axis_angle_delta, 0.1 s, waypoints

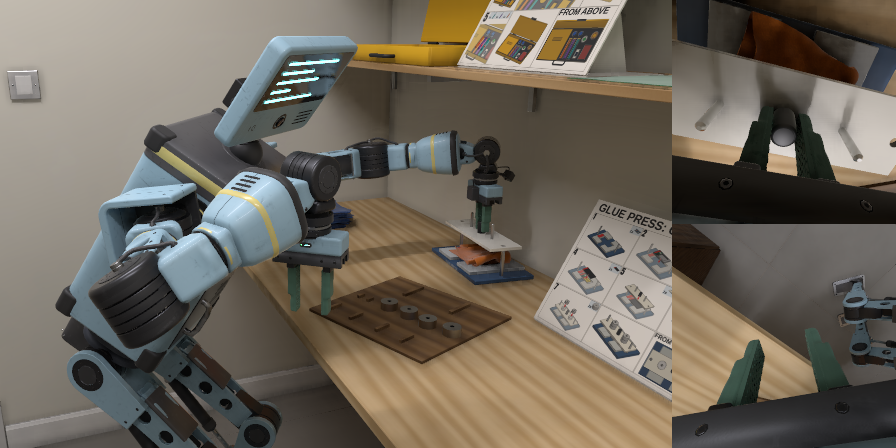R 362 -334 201, -1 -1 -100, -100 8 1, 40. L 646 475 114, 1 -1 -100, 46 -89 1, 21. Base. Camera 591 -1255 613, -19 94 -28, 98 20 0

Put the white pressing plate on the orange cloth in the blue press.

right position: 0.0 0.0 0.0; rotation: -0.93 -0.36 -0.02 0.2
left position: 0.0 0.0 -0.7; rotation: 0.69 -0.28 -0.67 0.7; gripper: 0.0
base: -0.1 0.0 0.0
